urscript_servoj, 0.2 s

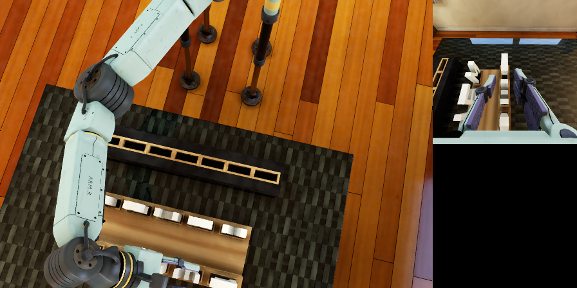R joints 29 82 -56 59 -75 93 -60, 873 126 919, -3 71 -71, 100 4 0, 36. Torso joints 580. Base. Camera 784 156 1745, -23 -6 -97, -27 96 1
servoj([0.4982, 1.4251, -0.9842, 1.0246, -1.3034, 1.6250, -1.0473])
rq_move(179)
set_torso([0.580])
set_base([0.000, 0.000, 0.0000])

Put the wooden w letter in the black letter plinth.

servoj([0.5202, 1.3655, -1.0103, 1.0682, -1.3261, 1.5903, -1.0571])
set_base([0.000, 0.000, -0.0001])
